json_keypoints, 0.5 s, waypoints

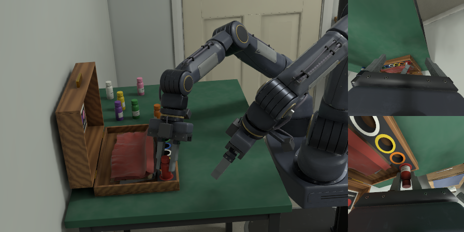R 526 280 62, 20 44 -88, -91 41 0, 25. L 374 350 110, 45 -27 -85, 52 85 0, 110. Base. Camera 508 1302 734, -1 -89 -46, -100 4 -6
{"right": {"points": [503.0, 228.0, 167.9, 547.0, 271.1, 62.4, 505.9, 289.4, 62.4]}, "left": {"points": [320.5, 381.8, 212.1, 407.8, 405.1, 109.9, 340.5, 294.3, 109.4]}, "base": [0.0, 0.0, 0.000]}

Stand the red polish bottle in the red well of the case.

{"right": {"points": [503.5, 228.0, 156.7, 545.8, 271.7, 51.2, 507.9, 288.6, 51.1]}, "left": {"points": [320.5, 381.6, 212.2, 407.8, 405.1, 110.0, 340.5, 294.3, 109.3]}, "base": [0.0, -0.1, 0.000]}
